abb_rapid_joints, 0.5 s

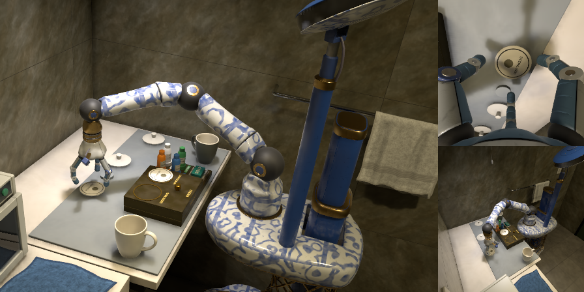R joints -163 -61 -117 68 -52 79 53, 622 128 892, -1 0 -100, 97 -23 -1, 97, tips 0 -56 147, 49 28 147, -49 28 146. Torso joints 472. Base. Camera -69 1313 1798, 19 -85 -48, -95 -28 11
MoveAbsJ [-163.0,-60.6,-117.5,68.0,-51.6,79.3,53.4], vmax, fine, tool0;
g_MoveTo 97.2;
Set_thumb [0.0,-56.2,146.5];
Set_index [49.0,28.4,146.7];
Set_middle [-49.2,28.5,146.5];
Set_torso [472.3];
Set_base [0.0,0.0,0.0];

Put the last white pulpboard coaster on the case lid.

MoveAbsJ [-163.0,-62.7,-117.2,68.7,-54.2,77.1,55.2], vmax, fine, tool0;
g_MoveTo 97.3;
Set_thumb [0.0,-56.5,146.5];
Set_index [49.3,28.7,146.7];
Set_middle [-49.5,28.7,146.5];
Set_base [-0.1,0.0,0.0];
